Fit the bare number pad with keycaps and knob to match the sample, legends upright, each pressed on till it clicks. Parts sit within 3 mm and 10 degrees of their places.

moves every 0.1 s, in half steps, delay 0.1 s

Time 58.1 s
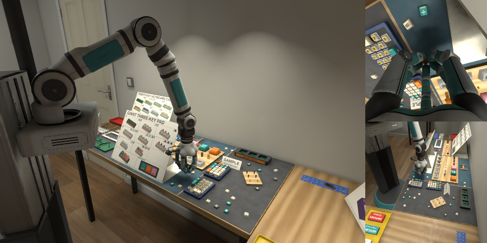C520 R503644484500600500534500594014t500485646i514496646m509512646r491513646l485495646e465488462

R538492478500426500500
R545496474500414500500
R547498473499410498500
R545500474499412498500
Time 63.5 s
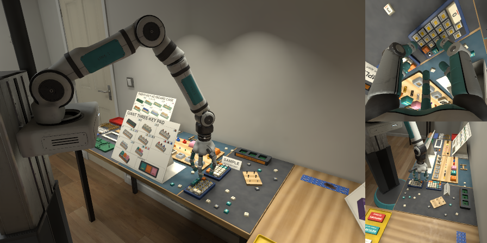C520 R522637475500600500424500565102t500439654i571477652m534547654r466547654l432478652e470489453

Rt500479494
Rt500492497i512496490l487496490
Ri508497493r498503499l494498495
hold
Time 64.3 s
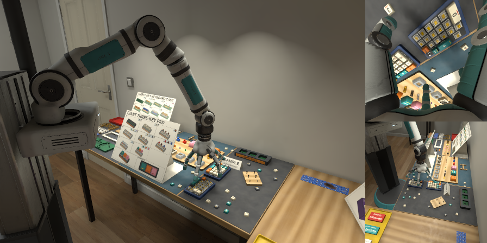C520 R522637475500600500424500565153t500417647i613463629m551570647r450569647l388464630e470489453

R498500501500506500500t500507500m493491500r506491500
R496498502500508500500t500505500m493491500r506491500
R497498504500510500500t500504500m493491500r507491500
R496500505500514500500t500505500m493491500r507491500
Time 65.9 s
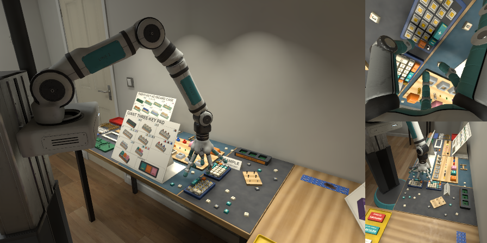C520 R520638480500600500453500588062t500456647i613463629m522530647r478529647l388464630e469490457

R496500505502514499500t500509497i498500502m494493497r506493497l501500501
R497502504508512503500t500501500i501500500m499499500r501500500l500500499
R499504503513512504500t500501500
R500508500516510505500
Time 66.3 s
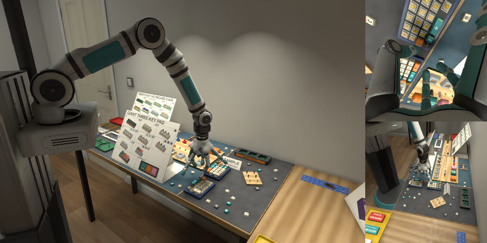C520 R519639482498600503462496593049t500465646i613463629m518525646r482525646l388464630e470491456

R497512499517506507500
R496516497517504507500m501501500
R498518496516502505500
R500510496511500503500
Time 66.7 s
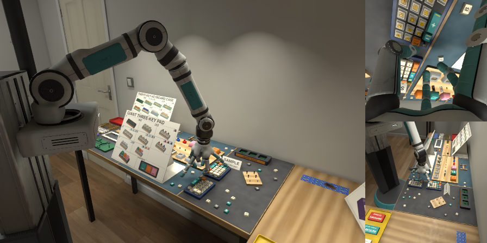C520 R519643482494599516467483593052t500466646i612464630m520527647r480528647l388464629e473494453

hold
hold
hold
hold
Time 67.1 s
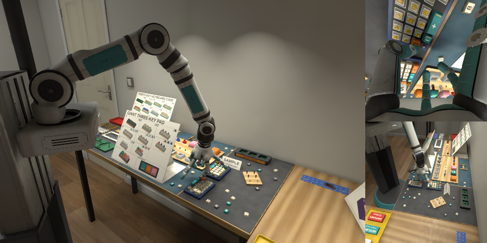C520 R519643482493598519467480592052t500466646i612464630m520528647r480528647l388464629e473495452

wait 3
R499504498
R498510496
R498514496
R498514496
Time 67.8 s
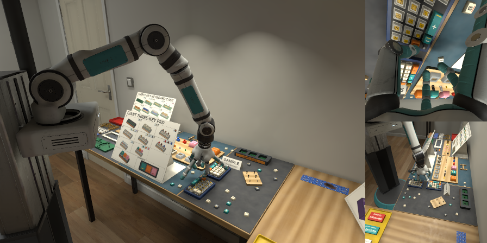C520 R519645482493598519467480592052t500466646i612464630m520528647r480528647l388464629e474497452

R499514494
R499514489
R496520488
R494524489
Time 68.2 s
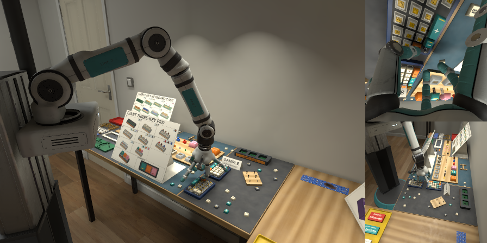C520 R520647481494598518467481592049t500471644i612464630m520528647r480528647l388464629e475498452

R493526490t500492504
R492530493t500488506
R488534495t500484508
R487536496t500480510
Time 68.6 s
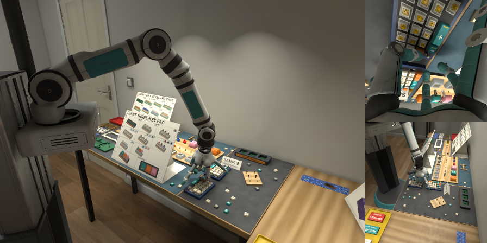C520 R520649479495598518467482593044t500479640i612464630m520528647r480528647l388464629e476500451

R486536498t500476511
R485532501t500471512
R488518506t500467513
R488506511t500464513
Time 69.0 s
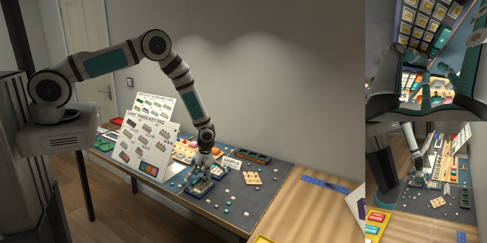C520 R520650478495598517467482593043t500480639i612464630m520528647r480528647l388464629e475500451

R490496515t500463512
R491488514t500466509
R495478507t500470506
R499470498t500478503
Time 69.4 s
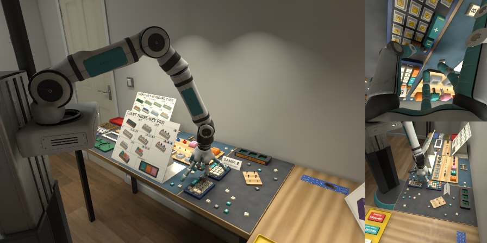C520 R519645482494598517467481593059t500456651i612464630m520528647r480528647l388464629e473496453

R507464501t500502499
R512464505t500520496
R507478505t500523495
hold
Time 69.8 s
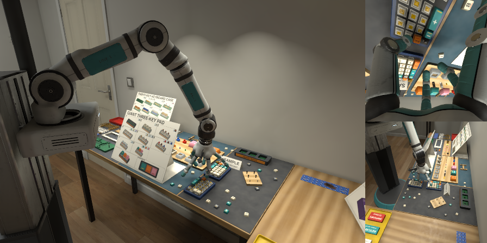C520 R521639483493598519467480592060t500454650i612464630m520528647r480528647l388464629e472492452

Rt500508498
hold
hold
R499500494
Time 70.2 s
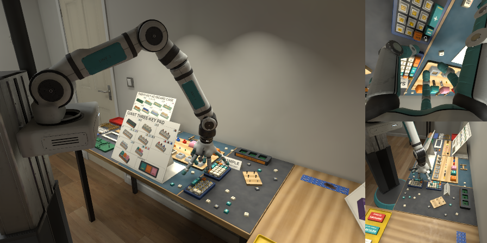C520 R521639483493598519467480592052t500466647i612464630m520528647r480528647l388464629e472492452

R501500488
R503500471494498497500
R509502452487498496500
R514504427484496495500
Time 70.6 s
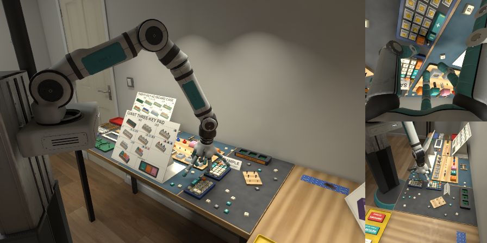C520 R522639477495599514466485593052t500466647i612464630m520528647r480528647l388464629e473492450

R518506405483494493500
R521506390483494493500
R521508385485494492500
R520510388491492496500
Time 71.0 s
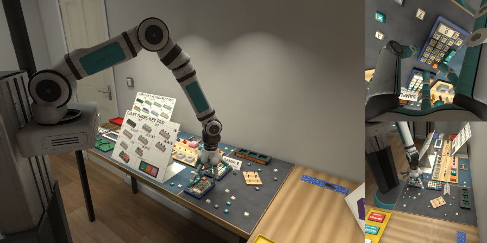C520 R528641455499600502461498592052t500466647i612464630m520528647r480528647l388464629e475492441

R519512398
R515516417497496499500
R511520443499496498500
R505524466
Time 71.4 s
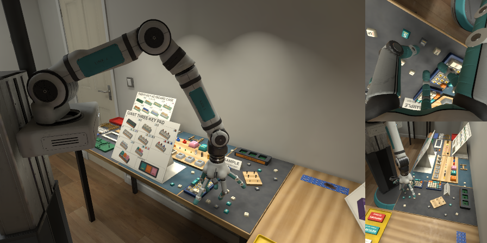C520 R531645437500600501458499591052t500466647i612464630m520528647r480528647l388464629e478495431

R502522483
R499512494
R499504498
hold
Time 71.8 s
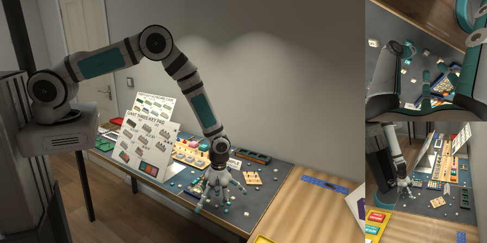C520 R532648435500600501458499591052t500466647i612464630m520528647r480528647l388464629e479498430

hold
hold
hold
R498498501
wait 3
R501510497498498501500t500504500i501499499m498497500r502497500
R502522495t500508500m496494500r504494500
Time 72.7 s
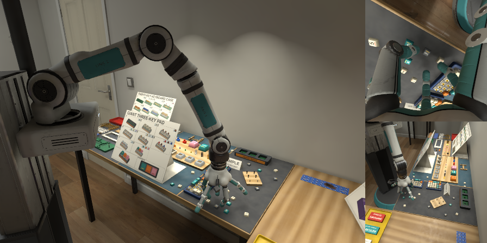C520 R532648435500600500458500591052t500466647i612464630m520528647r480528647l388464629e479499430

R500526496500498500500t500510500m494492500r506491500
R498524496t500511500i501500499m493490500r507490500
R497516499t500511500m493490500r507490500
R497510499t500511500m493490500r507490500
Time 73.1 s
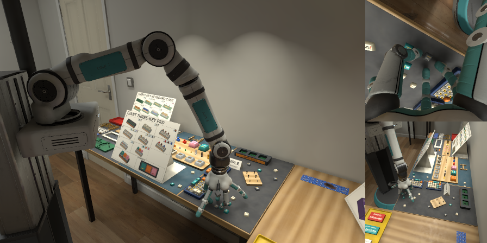C520 R532654434500600500456500590030t500478647i612463630m514519647r486519647l388464629e481504430

Rt500502499m499498499r501498499l500500501
Rt500502499i500500499m499498499r501498499
Rt500502499m499499499r501498499
Ri500500499m498498500l503501503
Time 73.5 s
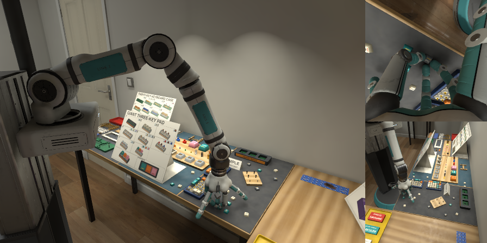C520 R532655434500600500456500590017t500484646i610464632m510514646r490513646l387463629e481504430

hold
Rl503501502
hold
R500498500i504499497
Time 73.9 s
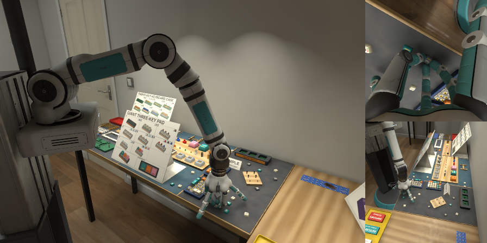C520 R532655434500600500456500590013t500486646i607465634m509512647r492511646l391465632e481504430

R500496500
hold
R497494499
R497486499
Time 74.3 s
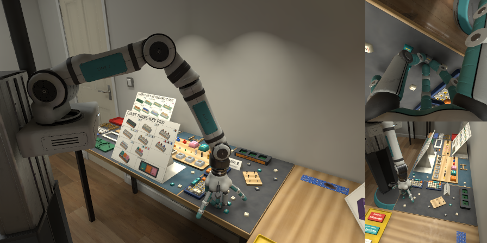C520 R532655434500600500456500590013t500486646i610464632m509512647r492511646l391465632e481504430

R499476498
R499464498
R497460499
R497472499
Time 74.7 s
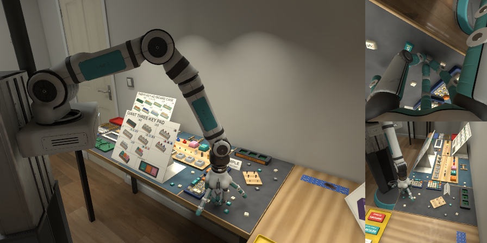C520 R532649434500600500456500590013t500486646i611464631m509512647r492511646l391465632e479498430

hold
R499498498
hold
R500496500
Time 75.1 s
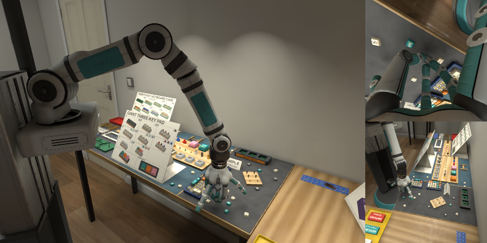C520 R532647434500600500456500590013t500486646i611464631m509512647r492511646l391465632e479497430

R497490504
R497482511
R494482528500498500500
R491484548500496500500
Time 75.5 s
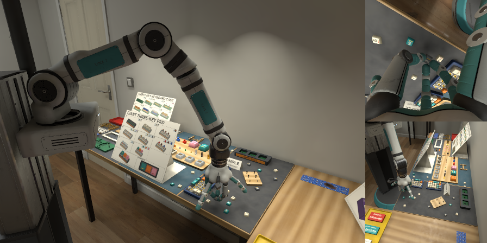C520 R532644436500600500456500590013t500486646i611464631m509512647r492511646l391465632e478495432

R488488576500494500500
R486494598500492500500
R482498609500492500500
R482502604502492499500
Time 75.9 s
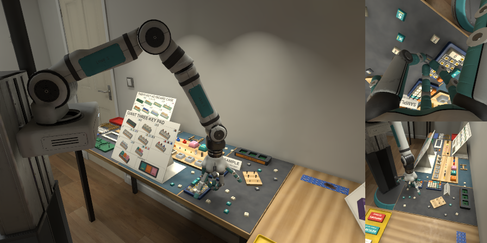C520 R529643454500600499452500588013t500486646i611464631m509512647r492511646l391465632e475494444

R487506583503494501500
R489508557501496502500
R494510532
R497512515
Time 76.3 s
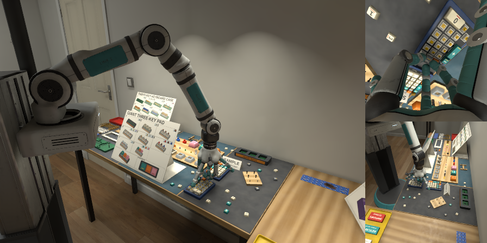C520 R527644471499600499448500586013t500486646i611464631m509512647r492511646l391465632e474497452

R497508504502500499500
hold
hold
hold
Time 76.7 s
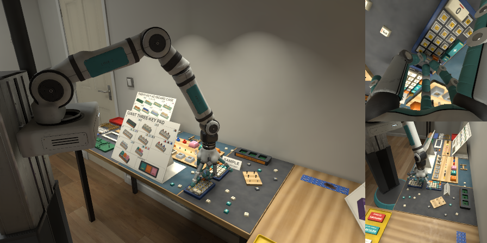C520 R527646472500600500448500586013t500486646i611464631m509512647r492511646l391465632e474498453

hold
hold
R500498496
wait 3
R497500499
R497504499
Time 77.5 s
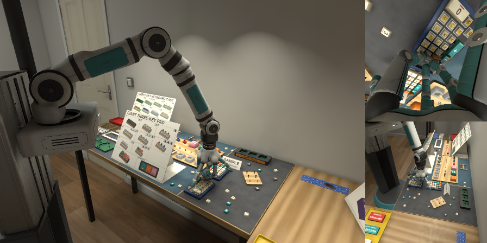C520 R527646472500600500448500586013t500486646i611464631m509512647r492511646l391465632e474498453

R497508499
R499510498
hold
R498502496
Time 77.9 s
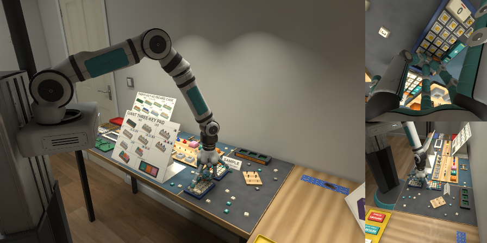C520 R527648472500600500448500586013t500486646i611464631m509512647r492511646l391465632e475500453

hold
hold
hold
hold
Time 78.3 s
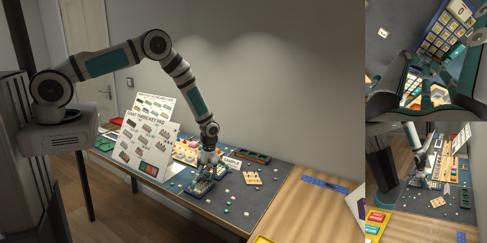C520 R527648472500600500448500586013t500486646i611464631m508513647r492511646l391465632e475500453

hold
Rm501500500
Rt500499500r500501500
Rm501501500r499501500
Rt500498500m501502500r499502500
Rt500498500r498502500
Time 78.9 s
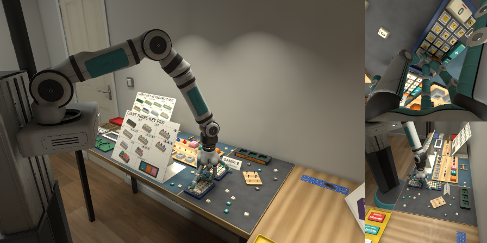C520 R527648472500600500448500586014t500485646i611464631m508513646r491512646l391465632e475500453

Rt500495500m504506500r497504500
Rt500494500i501500499m505507500r497505500l498499499
Ri501499498m506507500l497499498
Ri502499498m505505501
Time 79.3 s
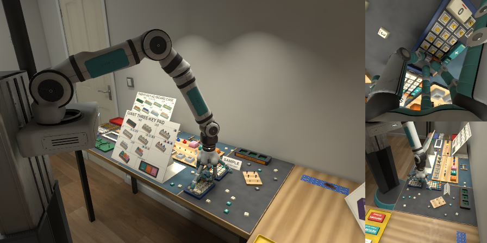C520 R527648472500600500448500586024t500480646i611464631m512517646r489516646l389464631e475500453

R499492498l499500499
R499484498l498499498
R499482498m500500501
Rm498498500
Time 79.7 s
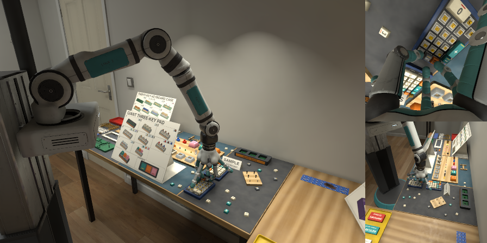C520 R526646472500600500448500586030t500478646i613463629m515521646r488517646l389464631e474498453

Rm498497500l499500499
hold
hold
R492492506506498503500t500495500m502503500r497504500
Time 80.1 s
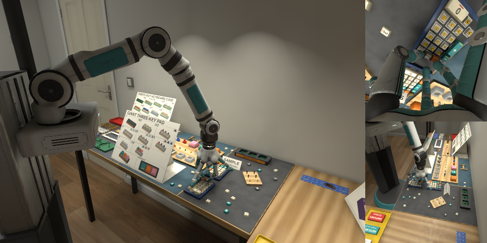C520 R527646472500600500448500586028t500478646i613463629m514518647r488517646l387463629e474498453

R485488515514498509500t500492500m504506500r495507500
R478490518520500512500t500489500m506508500r493509500
R477496521523500513500m505507500
R483500516516500510500t500495500
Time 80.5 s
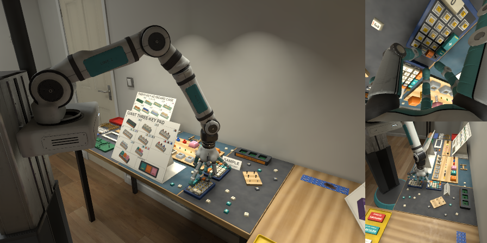C520 R523644476493599511448487584044t500469646i613463629m517524647r483524646l387463629e475497451

R490506507509500504500
R495510503
R497514499r499501500
R499514494
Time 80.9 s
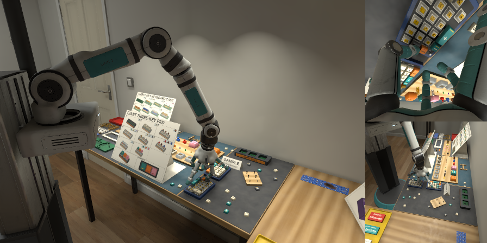C520 R521646478490598517448481583051t500466646i613463629m520527647r481527646l387463629e475499450

R501514488
R499520489501500502500t500497502
R497524490t500494503
R495526491t500491504
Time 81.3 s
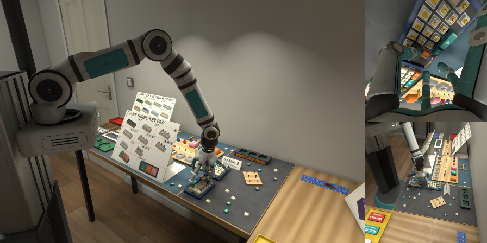C520 R522648477490598516448481584047t500474643i613463629m520527647r480528646l387463629e476501450

R492530493t500487506
R490534494t500483508
R488538495t500479510
Rt500475511
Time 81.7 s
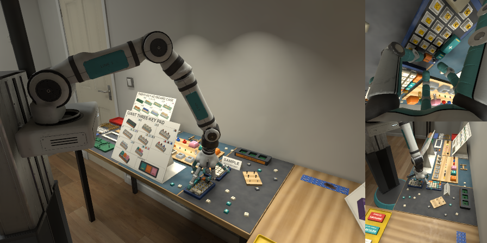C520 R523650475492598516448482584042t500480639i613463629m520527647r480528646l387463629e477502449

Rt500470513
R486520503t500466513
R486506507t500463514
R489496513t500462512
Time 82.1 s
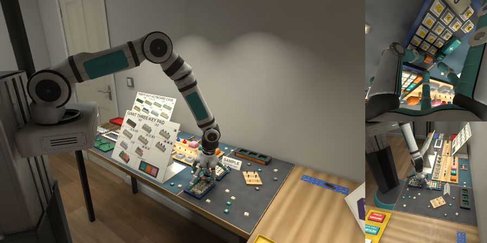C520 R523649476491598516448482584044t500477641i613463629m520527647r480528646l387463629e476501450

R490488512t500464509
R495480507
R500470500
R505464502t500501499
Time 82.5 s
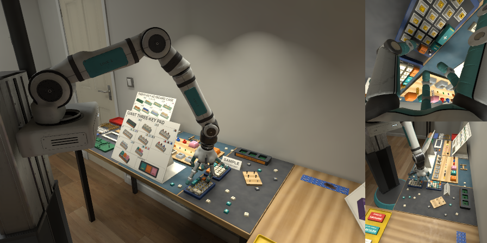C520 R521645479490598516448481584067t500443652i613463629m520527647r480528646l387463629e475497450

R508464507t500520496
R505478506t500524496
R501492502t500517496
Rt500508498
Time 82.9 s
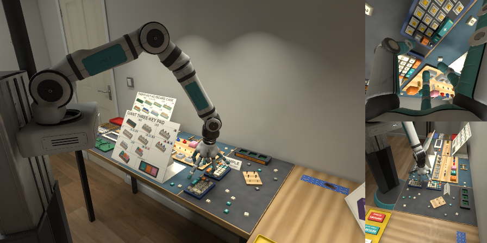C520 R523639480490598517449480583055t500461648i613463629m520527647r480528646l387463629e474494450

hold
Rt500503500m499499500
R500498496t500506500m497496500r502497501
R503500489t500509500m495493500r505494501
R511500474494502497500t500510500m494491500r506491500
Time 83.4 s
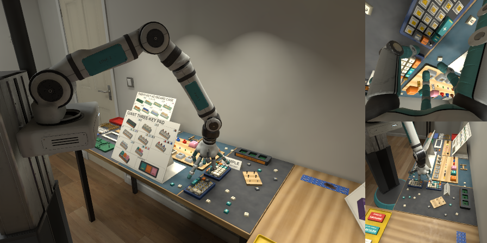C520 R523639480489598517449480583048t500469647i613463629m519525647r480527647l387463629e474494450

R519502459489502492500t500506500m497496500r503495500
R530504437485502490500t500505500m497496500r503495500
R538506417484504490500t500504499m498497499r502497499l501500501
R545506404485504492500t500510495i497501502m494493496r506493496l504501503
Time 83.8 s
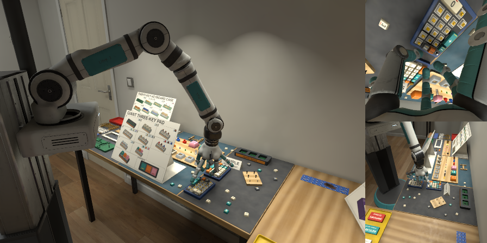C520 R529640469495600508449490586031t500477647i613463629m514519647r485520647l387463629e475495446

R550506397486502491500t500501500i499500500m499499500r501499500l501500500
R547510401490502494500t500498501i501500499r500500501l499500499
R543512410496504497500i502499498
R533516429
